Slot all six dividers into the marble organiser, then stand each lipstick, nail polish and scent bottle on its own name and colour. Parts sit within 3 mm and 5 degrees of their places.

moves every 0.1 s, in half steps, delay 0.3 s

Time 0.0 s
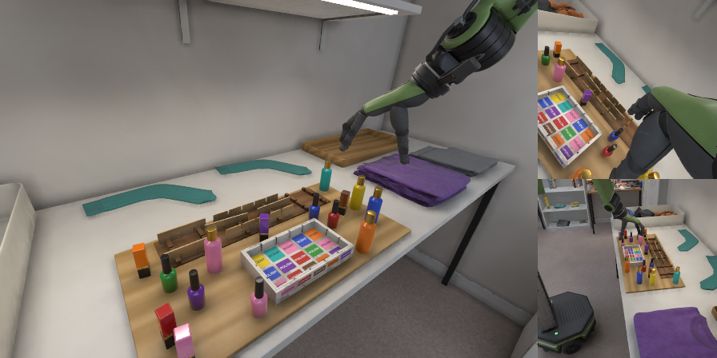C527 R556548364500600500418500557096t515488623i521606624m504606625r487607622e616438346

hold
Rm500498500
Ri498500500m500481499r500489501
Ri496500500m500456485r500458494
Ri495500500m502444462r502436467
Rm502458456r503448447
Ri498500500m502481468r502477457
Rr501496478
Rm500499494r500499493
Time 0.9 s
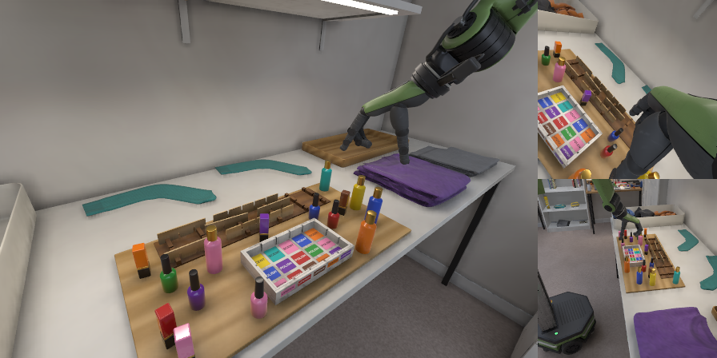C527 R556548364500600500418500557074t515488623i516605624m505548592r489543592e616438346

Rm500500495r500500495
Rr500501496 B500500495
B500500483
B500500465
R504500500 B501500449
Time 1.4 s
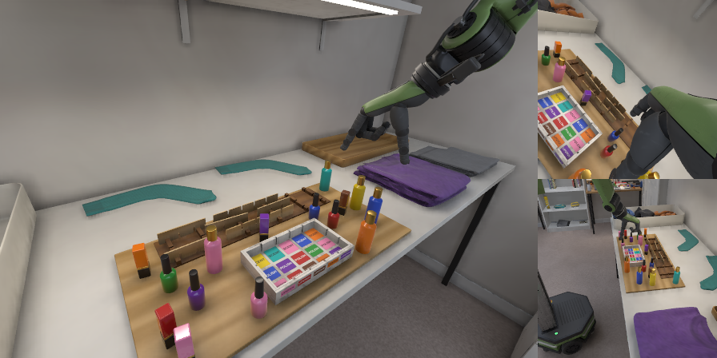C527 R556548364500600500418500557072t515488623i516605624m506543575r490540567e616438346

B501500437
R504500500 B501500430
B501500428
B501500431
B501500439
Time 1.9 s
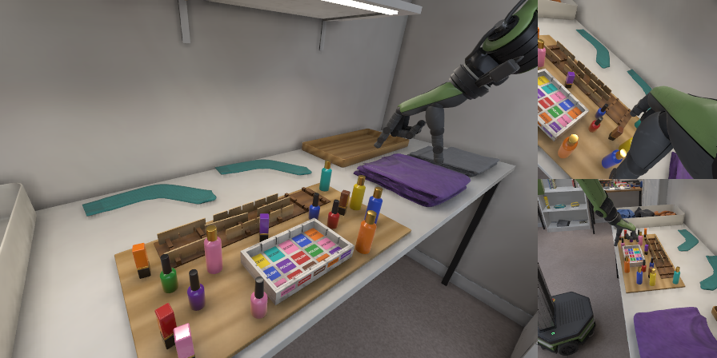C527 R583548370500600500429500571072t515488623i516605624m506543574r490540566e639439341

B500500452
B500500467
hold
R494498501 B507500507
B520500529
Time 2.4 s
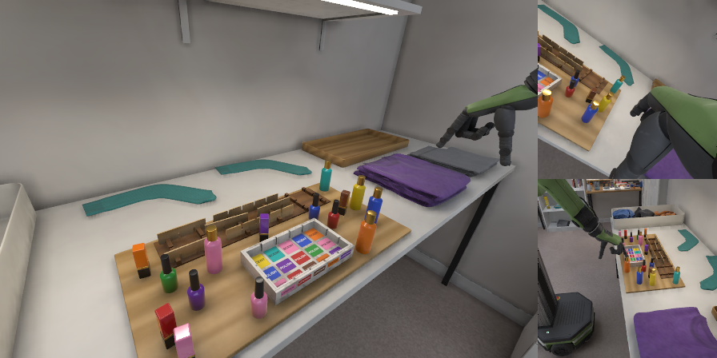C527 R614548370500600500445500583072t515488623i516605624m506543574r490540566e662439331

B533501546
R489506509 B540502556
B538502555
B530501541
B516500520
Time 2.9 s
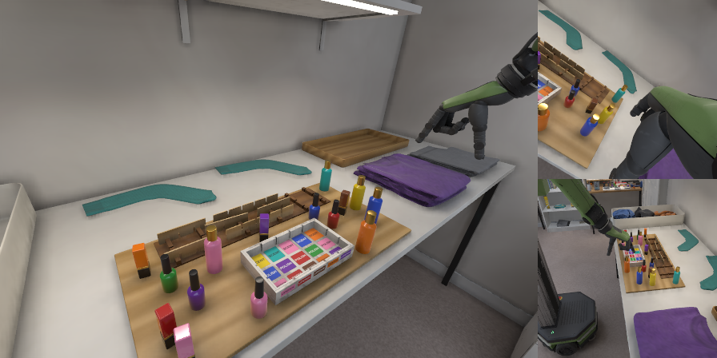C527 R596547378499600500438499579072t515488623i516605624m506543574r490540566e651438340

hold
R514494492
R508498498
hold
hold
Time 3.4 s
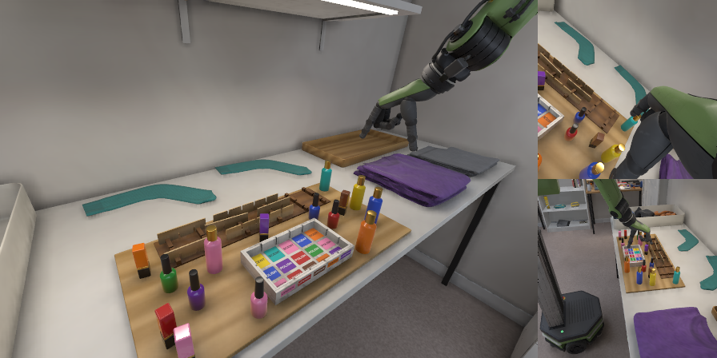C527 R573548386500600500431500572072t515488623i516605624m506543574r490540566e627438356

hold
hold
hold
hold
hold
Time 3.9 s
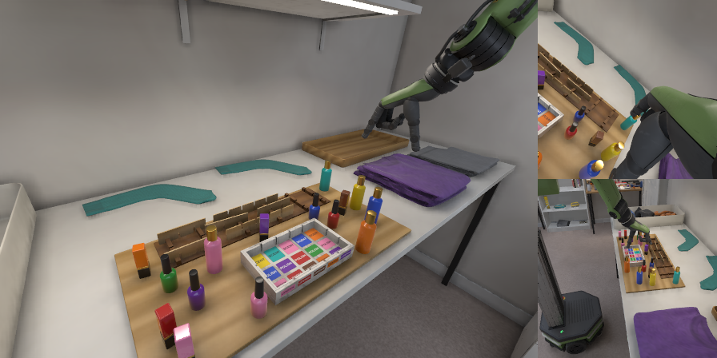C527 R574548386500600500431500572072t515488623i516605624m506543574r490540566e629438355

R513500502501504506500t500506502i500494502
R531498500504508514500t500512501i500489501
R543498498507512519500i500488501
R543502498509514523500t500511500i500489500
R532506495508516525500t500511500i500488500
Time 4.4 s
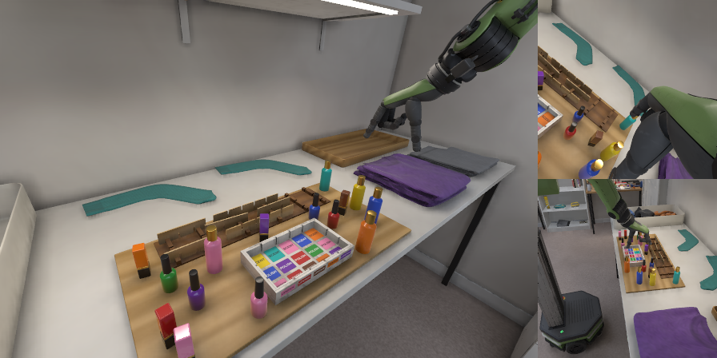C527 R576548386496600501433496574064t515493625i516600626m506543574r490540566e636441353

R517508494511516526500t500512500i500488500
R503508493514516527500t500512500i500489500
R491510493514516524500t500511500i500488500
R481510495514516524500t500510500i500488500
R467510499515516521500t500509500i500488500
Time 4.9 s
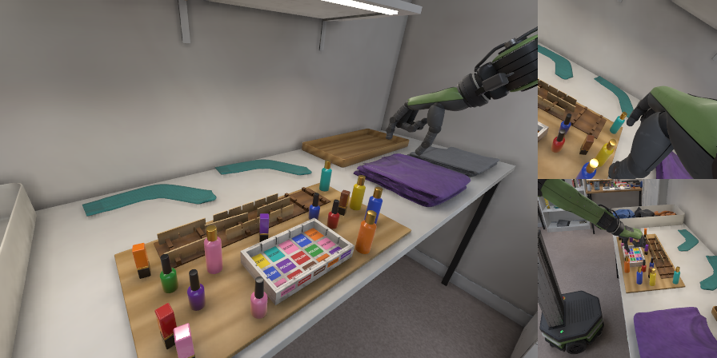C527 R582549385475596512446476581036t515511625i516581625m506543574r490540566e665467337

R453508503514518520500t500509500i500488500
R440510506512518516500t500510500i499495500
R426508509508518514500t500507500i500497500
R412508513506516510500t500507498i501491497m500500499r500500499
R399508514501514506500t500502500i500497500m500500501r500499500
